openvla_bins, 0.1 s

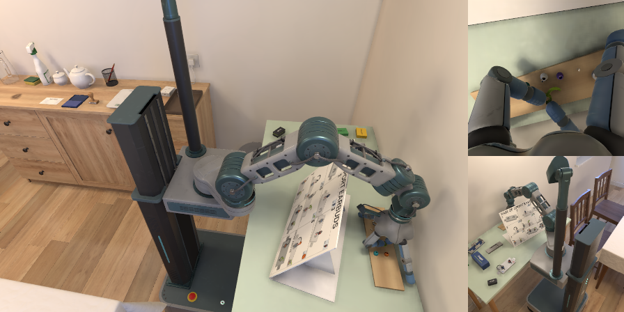R 475 288 921, 5 75 66, 96 -21 16, 7, tips 0 -13 127, 120 0 142, 0 13 127, -120 0 142. Base. Camera 864, -5 -75 -66

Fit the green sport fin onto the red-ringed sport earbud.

128 128 128 128 128 128 10 128 128 128 128 128 128 128 128 128 128 128 128 128 128 128
